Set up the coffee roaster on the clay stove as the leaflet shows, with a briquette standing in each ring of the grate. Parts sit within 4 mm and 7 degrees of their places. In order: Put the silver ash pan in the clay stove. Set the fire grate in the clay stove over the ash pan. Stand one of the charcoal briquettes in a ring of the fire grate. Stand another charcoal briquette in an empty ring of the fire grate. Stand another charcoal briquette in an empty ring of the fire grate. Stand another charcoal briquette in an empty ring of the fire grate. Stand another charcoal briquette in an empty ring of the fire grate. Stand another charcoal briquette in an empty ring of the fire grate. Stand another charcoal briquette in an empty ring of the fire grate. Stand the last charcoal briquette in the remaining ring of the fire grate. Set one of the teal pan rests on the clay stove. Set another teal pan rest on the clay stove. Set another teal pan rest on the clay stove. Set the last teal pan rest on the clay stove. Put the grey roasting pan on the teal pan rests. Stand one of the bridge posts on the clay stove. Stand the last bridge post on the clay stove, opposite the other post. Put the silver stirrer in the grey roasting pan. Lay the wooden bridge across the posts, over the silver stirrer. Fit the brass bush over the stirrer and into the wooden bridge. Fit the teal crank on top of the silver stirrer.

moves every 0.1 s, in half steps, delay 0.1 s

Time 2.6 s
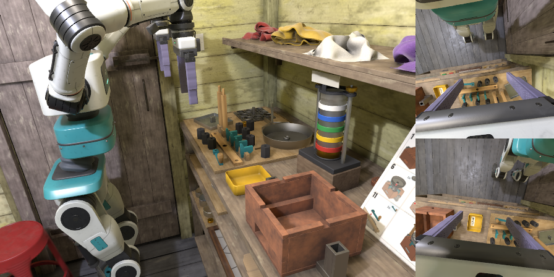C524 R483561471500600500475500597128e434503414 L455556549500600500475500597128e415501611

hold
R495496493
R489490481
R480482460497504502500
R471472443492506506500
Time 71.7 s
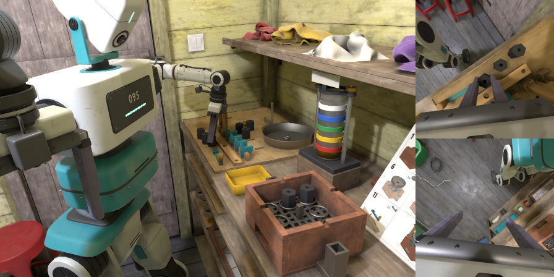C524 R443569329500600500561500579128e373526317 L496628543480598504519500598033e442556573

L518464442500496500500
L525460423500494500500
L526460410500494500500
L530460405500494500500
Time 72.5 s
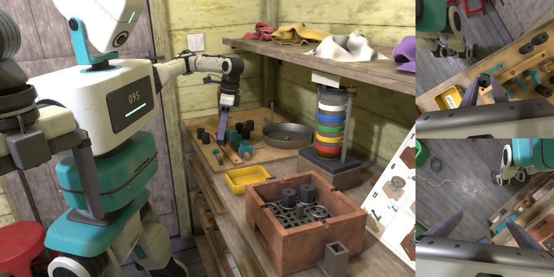C524 R443569329500600500561500579128e373526317 L506611508479598503511499599033e475551568

L534468401500492500500e593462444
L534468401499490498500
L532470401497490499500
L532470401500492500500
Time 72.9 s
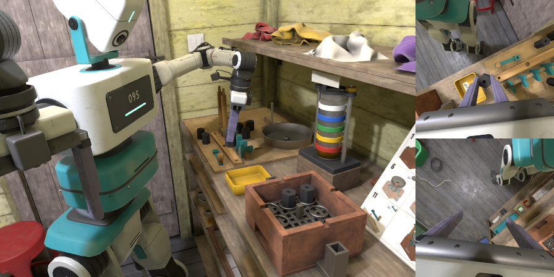C524 R443569329500600500561500579128e373526317 L515603484479598502503499600033e500542552

L533474400500492500500
L535476399499490498500e556472418
L535478399497488499500e547474417
L533480400499490498500e543478410
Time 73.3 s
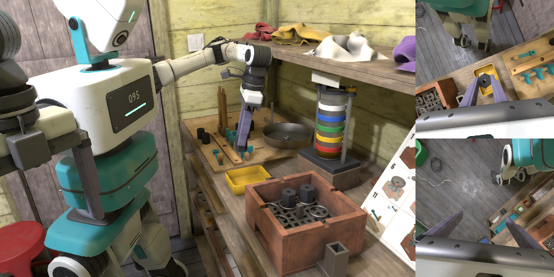C524 R443569329500600500561500579128e373526317 L522598461478598501496499600033e513536532

L532484398499490498500e537486409
L534488397499488498500e531488406
L534496397499488498500e524490404
L531502396499488498500
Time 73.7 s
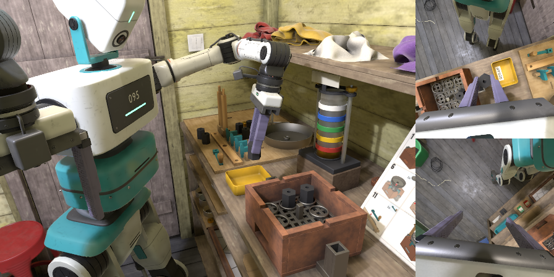C524 R443569329500600500561500579128e373526317 L529595439478598499488498599033e521533511

L528508396499488498500
L526516395498488497500
L521528399498488497500
L517536404499490498500
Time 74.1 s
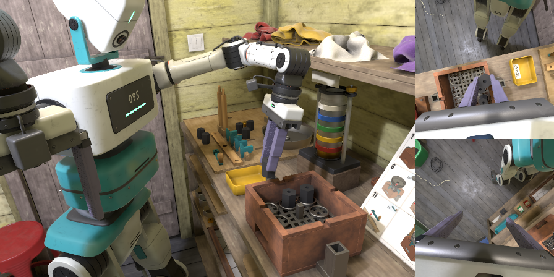C524 R443569329500600500561500579128e373526317 L534598419479598497480499598033e522534494

L514540418499492498500e490518417
L509542436498494497500
L505536458498496497500
L503530479
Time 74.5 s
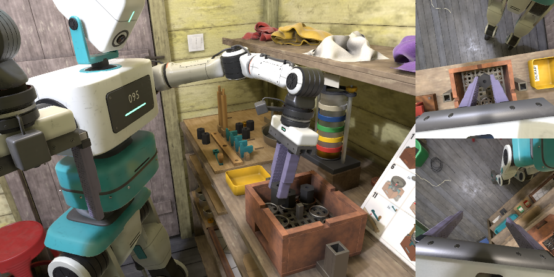C524 R443569329500600500561500579128e373526317 L536607401480598495474499597033e520540474

L503518493
L502510499
hold
L500502500
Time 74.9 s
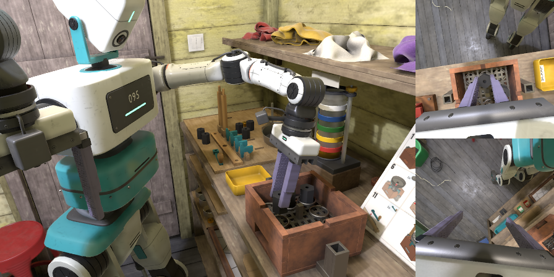C524 R443569329500600500561500579128e373526317 L536610400480598495474500597033e520541473

hold
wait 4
L500506500498498501500
L500516500
L500524500499500503500
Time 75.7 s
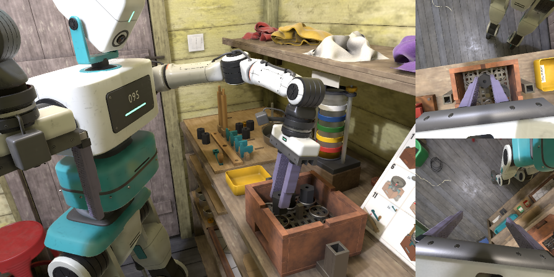C524 R443569329500600500561500579128e373526317 L536610400480598495474500596033e520542473

L500526500
L500528500500500500500
L500526500
L500520500
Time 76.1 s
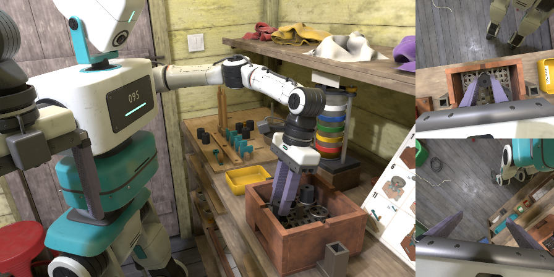C524 R443569329500600500561500579128e373526317 L536617400479598494473500596033e521546473

L500516500
L500510500
L500506500
L500504500
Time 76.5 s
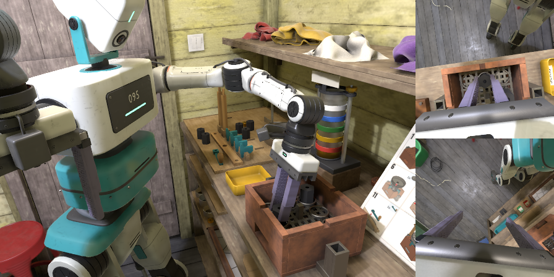C524 R443569329500600500561500579128e373526317 L536620400479598494473500596033e521547473

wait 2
L500500500500500500510
L500496500500500500506
L500484500
L500466500498500501520
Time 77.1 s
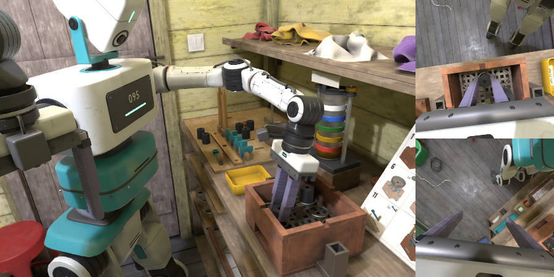C524 R443569329500600500561500579128e373526317 L536619400480598494473500596034e521547473

L500450500e498468501
L499442503
L499450523502506499500
L495464547503512501500
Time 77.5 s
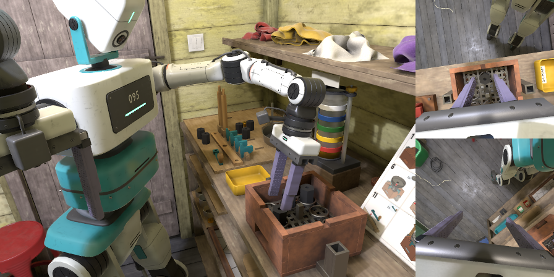C524 R443569329500600500561500579128e373526317 L536608402480598494475500597053e521540475

L493476575501518502500
L492482598503526501500
L491490610503530501500
L490494613504532502500e502490591
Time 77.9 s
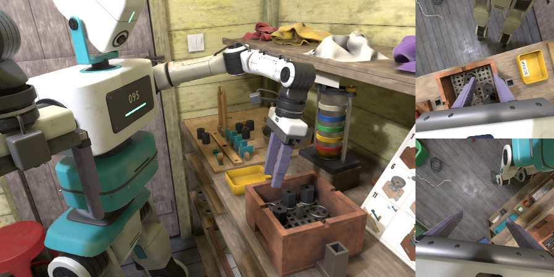C524 R443569329500600500561500579128e373526317 L534603422479598499492499600053e523538493

L488496614504532502500e496492590
L488498614504532502500e490496589
L490500616504534502500e485498588
L490502616505534504500
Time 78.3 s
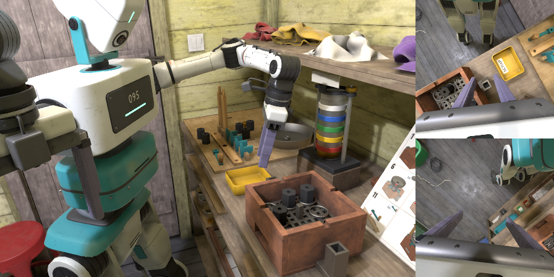C524 R443569329500600500561500579128e373526317 L532603443479598505514498599053e522537508

L490504616505534504500
L491506615507536503500
L491506615507536503500
L493506614505536504500
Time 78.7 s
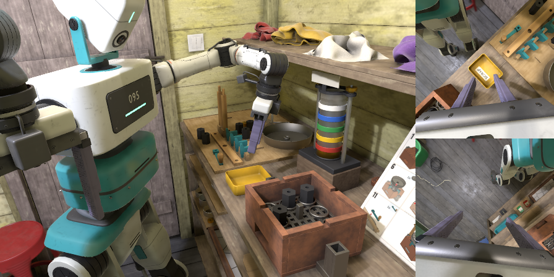C524 R443569329500600500561500579128e373527317 L530604468480597514539495592053e517538527

L493508614505536504500e457508573
L496510614505536504500e454508568
L496512614506538505500e450512565
L497514613506538505500e446516563
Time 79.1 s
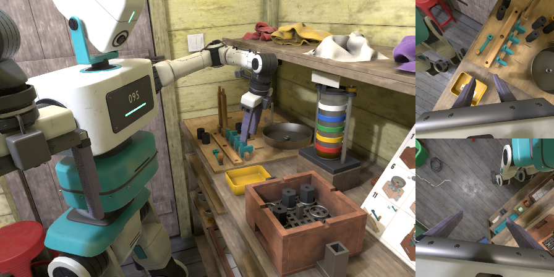C524 R443569329500600500561500579128e373527317 L529606497483596523566494575053e504541547

L500514614506536505500
L502514613506536505500
L505518613506538505500
L508520611506538505500
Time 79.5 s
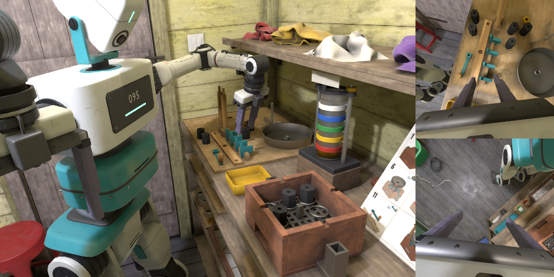C524 R443569329500600500561500579128e373526317 L529609521486594530584495554053e491546559

L511520611506536505500
L512522610506534505500
L514526609505534507500
L516528605503532505500
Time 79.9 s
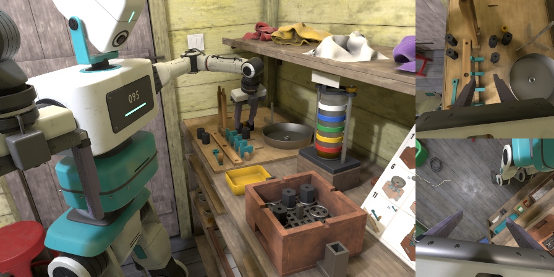C524 R443569329500600500561500579128e373526317 L531615545491593536595498530053e478550567

L518526594505528504500
L517526578505522504500
L514522553504516502500
L510516532503510501500
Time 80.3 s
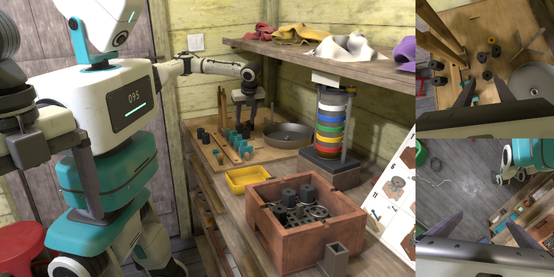C524 R443569329500600500561500579128e373526317 L535620563494592540599501514053e472552569

L506510515
L503508508502502499500
hold
hold
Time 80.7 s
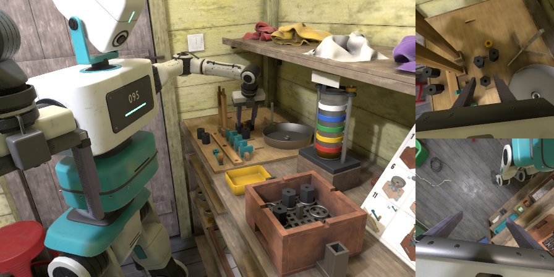C524 R443569329500600500561500579128e373526317 L535622565495591541599500512053e471552570

hold
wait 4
L499514498497502499500
L499530498
L500536500500502500500
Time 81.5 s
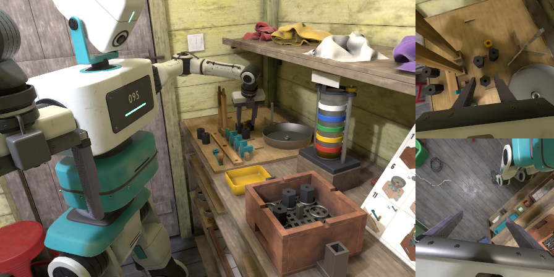C524 R443569329500600500561500579128e373526317 L535624565496592540599500511053e471552570

L500534500
L500526500
L500516500
L500510500
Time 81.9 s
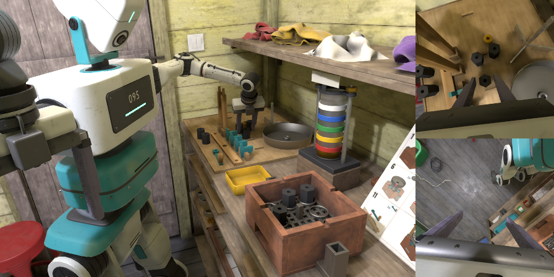C524 R443569329500600500561500579128e373526317 L535630565496591541599500510053e472552569

L502506499
hold
hold
L498500501500500500469
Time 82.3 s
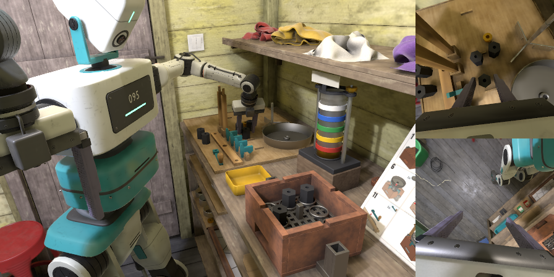C524 R443569329500600500561500579128e373526317 L535631565496591540599500510053e472552569

hold
L500500500
hold
hold
hold
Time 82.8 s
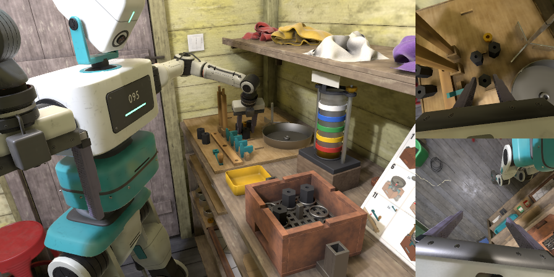C524 R443569329500600500561500579128e373526317 L535631565496591540599500510033e472552569

hold
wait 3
L500486500
L501472497
L503464483500504500500
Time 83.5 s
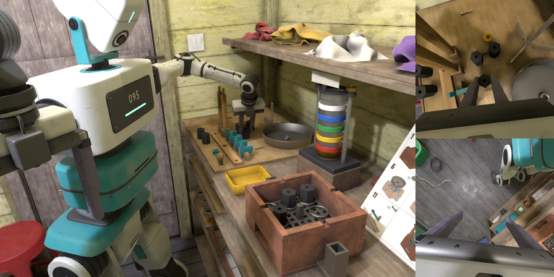C524 R443569329500600500561500579128e373526317 L535629565496591540599500510033e472552569

L507462468500508500500
L514460442500516500500
L517456423500520500500
L518458410500522500500
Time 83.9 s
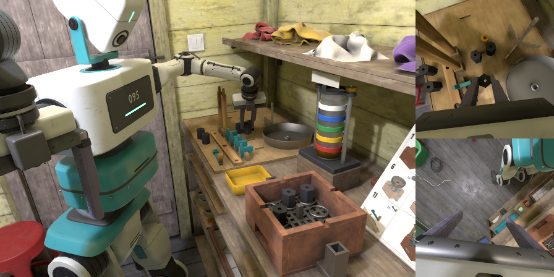C524 R443569329500600500561500579128e373526317 L537622558499591540600500504033e474551569

Re500500500 L520460404500524500500e554482476
L520464402501526502500
L519464400498526501500
L518470398498526501500
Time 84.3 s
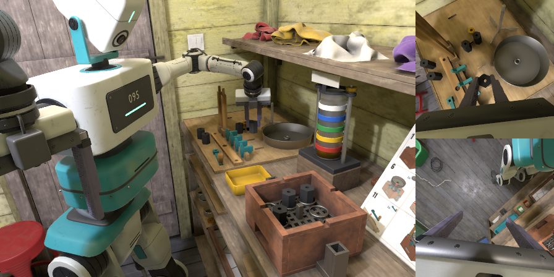C524 R443569329500600500561500579128e373526317 L542612534507591541599500483033e488547562

L518470398500526500500
L517474397500526500500
L517476397498526501500e558474443
L517476397498526501500e556474437
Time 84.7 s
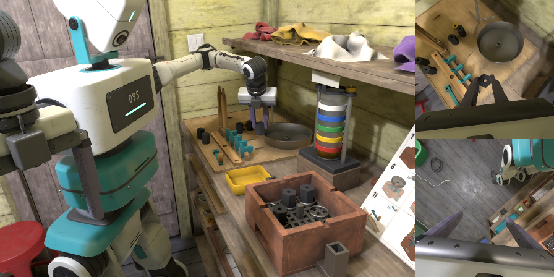C524 R443569329500600500561500579128e373526317 L545607515514591539594500466033e498544554

L518478396500526500500e553474435
L517482394500526500500
L517482394500526500500
L514482393498528501500
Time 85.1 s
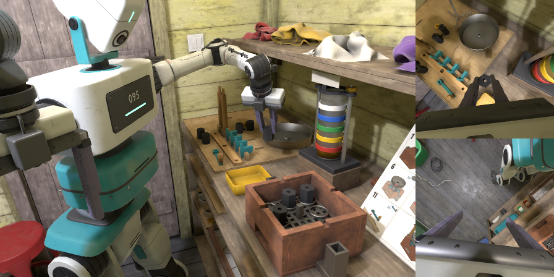C524 R443569329500600500561500579128e373526317 L549601489521591535584501446033e513537534

L514484393498528501500
L516488395498528501500e529484422
L516490395500526500500e524484418
L516490392499526498500e520488419
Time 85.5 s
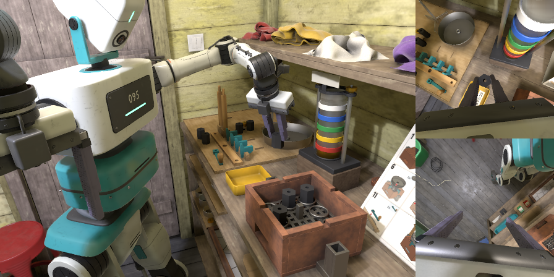C524 R443569329500600500561500579128e373526317 L552598466527591530571502430033e520534516

L515492391497528499500
L516496392497528499500
L519498393499528498500
L520502392499528498500
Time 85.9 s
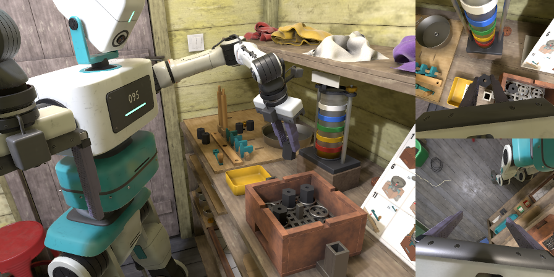C524 R443569329500600500561500579128e373526317 L556597442532592524556502417033e522534498

L520506392499530498500
L523512395497530499500e494506420
L527520402497528499500
L528532420498522497500
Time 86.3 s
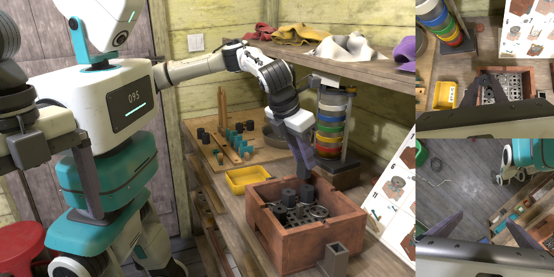C524 R443569329500600500561500579128e373526317 L560598421536592517539502408033e522535484

L525542444498516497500
L517540472496510498500
L509532492
L504520499500502500500
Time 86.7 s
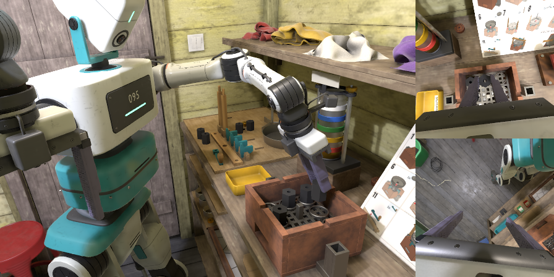C524 R443569329500600500561500579128e373526317 L564606408539592511527500404033e520540474

L501512502
L500504500
hold
hold
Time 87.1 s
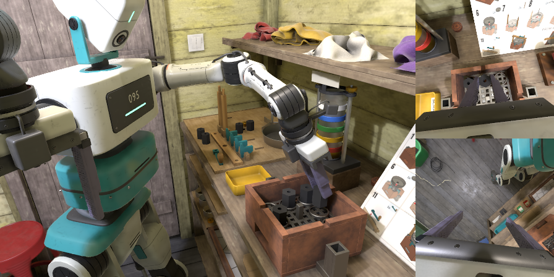C524 R443569329500600500561500579128e373526317 L565609408539592511526500403033e520542474

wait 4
L500492500
L500486500499500498500
L500488500501500497500
hold
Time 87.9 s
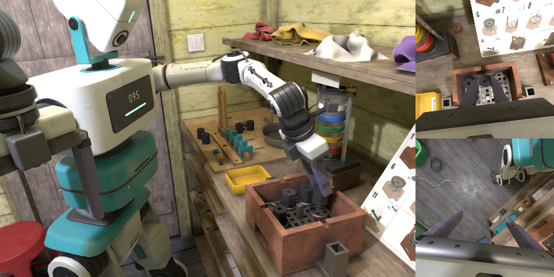C524 R443569329500600500561500579128e373526317 L565607408539591510526500403033e520541474

L500500500
hold
hold
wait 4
L500508500499498498500
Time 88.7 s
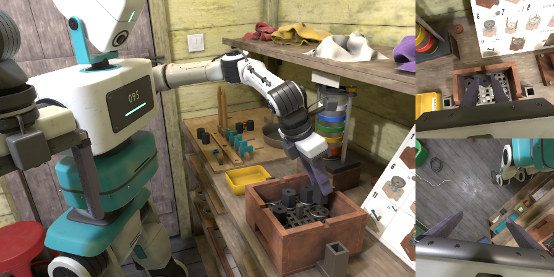C524 R443569329500600500561500579128e373526317 L565607408540591511526500403033e520541474

L500516500
L500522500
L500526500
L500528500
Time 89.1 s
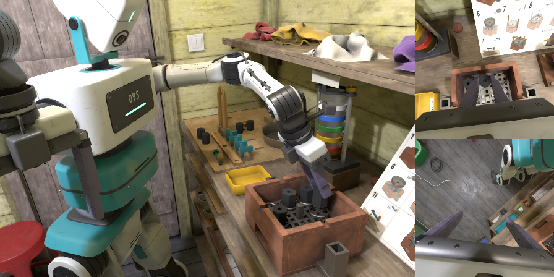C524 R443569329500600500561500579128e373526317 L565611408540591511527500404033e521543474

L498526501
L500520500
L500514500
L500510500
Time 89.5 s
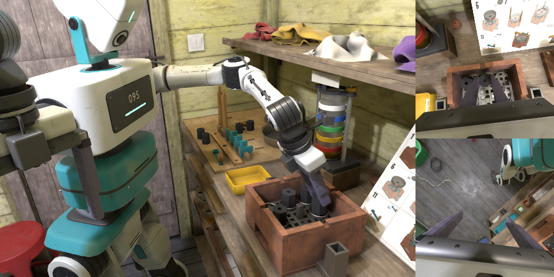C524 R443569329500600500561500579128e373526317 L565616408540591511527500404033e521546474

L500506500e499494498
Le499494498
L500502500
hold
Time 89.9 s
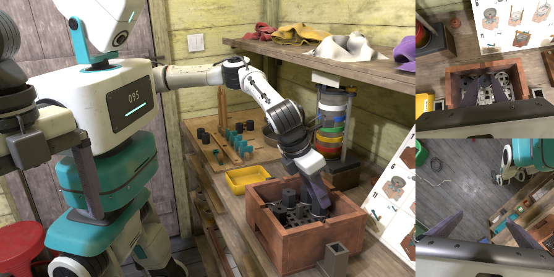C524 R443569329500600500561500579128e373527317 L565617408541591511527500404033e521545473

hold
L500500500500500500510
L500496500499498498506
L500484500
L501466502500500500520
